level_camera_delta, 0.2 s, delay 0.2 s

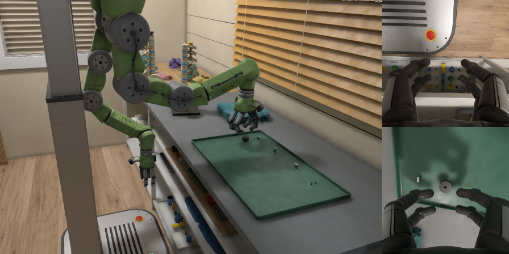R 225 523 1213, 0 100 0, -81 0 -58, 39, tips 18 -27 131, 18 27 131, -18 27 131, -18 -27 131. L -207 887 1404, 0 100 0, -35 0 94, 59, tips 18 38 146, 18 -38 147, -18 -38 146, -18 38 147. Base. Camera 1320, 1 39 92, 100 -2 0

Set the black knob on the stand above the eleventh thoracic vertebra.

R500508500500501500501t500500500i500500500m500500500r500500500 L500500500500500500501t500500500i500499500m500500500r500500500 B500500500
